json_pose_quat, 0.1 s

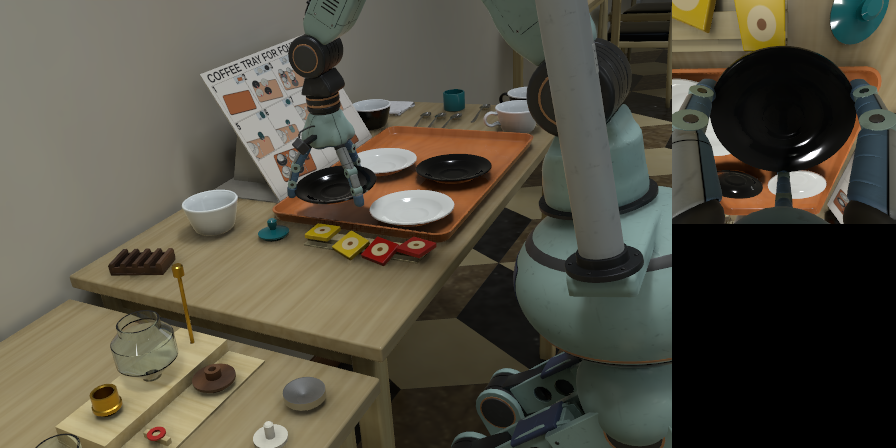R 403 -30 828, 0 -5 -100, 86 -51 3, 142, tips 0 -83 146, 71 41 146, -71 40 146. Base. Camera -252 1000 1305, 49 -77 -41, -86 -50 -11
{"arm": {"position": [0.403, -0.030, 0.828], "rotation": [0.022, 0.868, 0.496, -0.012], "gripper": 0.142, "thumb": [0.000, -0.083, 0.146], "index": [0.071, 0.041, 0.146], "middle": [-0.071, 0.040, 0.146]}, "base": [0.000, 0.000, 0.000]}

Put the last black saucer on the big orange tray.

{"arm": {"position": [0.429, -0.065, 0.809], "rotation": [-0.001, 0.866, 0.500, -0.001], "gripper": 0.134, "thumb": [0.000, -0.069, 0.150], "index": [0.054, 0.030, 0.152], "middle": [-0.056, 0.030, 0.151]}}
